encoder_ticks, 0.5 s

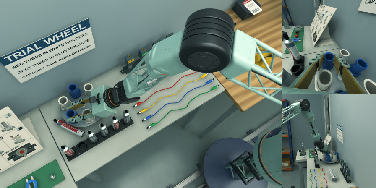R joints -44 63 97 -29 -36 12, 726 804 990, 35 73 -59, 91 -42 1, 44. Torso joints 333. Base. Camera 263 751 2099, 31 -24 -92, -53 -85 4
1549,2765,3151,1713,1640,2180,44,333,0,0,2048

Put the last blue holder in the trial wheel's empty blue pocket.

1549,2765,3151,1713,1640,2180,57,333,0,0,2048
